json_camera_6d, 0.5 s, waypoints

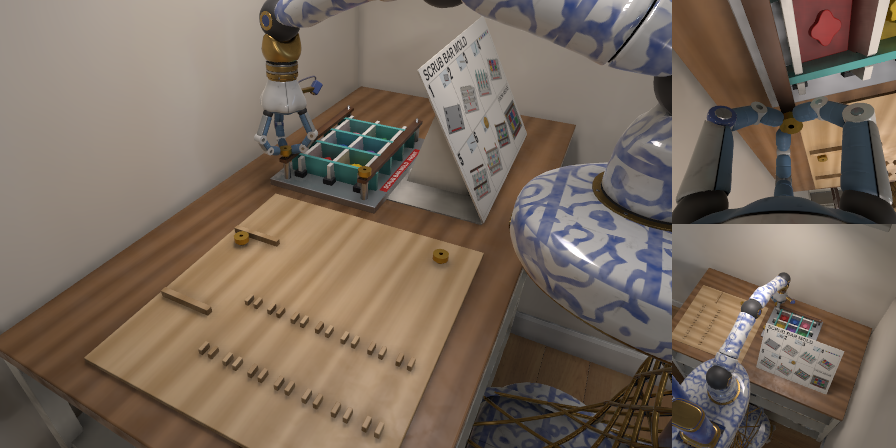R -105 -146 974, -3 86 51, 30 50 -82, 17, tips 0 -9 131, 18 9 132, -18 9 132. Base. Camera 522, -2 -81 -59
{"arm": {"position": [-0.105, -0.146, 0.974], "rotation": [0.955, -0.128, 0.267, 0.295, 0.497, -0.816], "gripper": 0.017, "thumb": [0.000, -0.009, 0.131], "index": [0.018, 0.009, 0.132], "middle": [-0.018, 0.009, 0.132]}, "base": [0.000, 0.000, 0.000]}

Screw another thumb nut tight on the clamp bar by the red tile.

{"arm": {"position": [-0.105, -0.146, 0.974], "rotation": [0.955, -0.128, 0.267, 0.295, 0.498, -0.816], "gripper": 0.032, "thumb": [0.000, -0.022, 0.131], "index": [0.026, 0.014, 0.132], "middle": [-0.025, 0.014, 0.132]}, "base": [0.000, 0.000, 0.001]}
